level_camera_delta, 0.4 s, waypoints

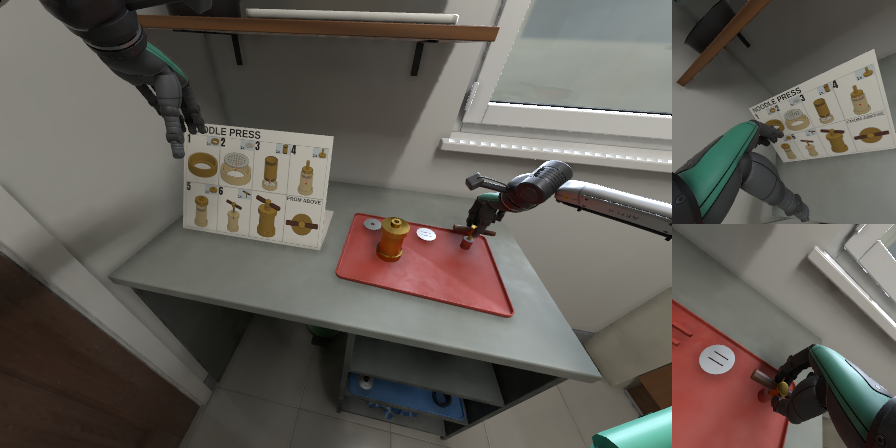R 387 376 462, -1 100 0, 26 0 96, 18, tips 15 28 124, 24 60 125, 6 61 125, -10 40 66, -21 39 60. L -243 133 385, 0 100 0, 21 0 -98, 96, tips 15 12 123, 21 -106 124, 4 -106 125, -13 -107 122, -28 -104 102. Base. Camera 450, 2 63 78, 100 -3 0

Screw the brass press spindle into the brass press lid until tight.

R500500500500500500482t501516496i499493497m499493497r500500497l501500497 L500500500 B500500500
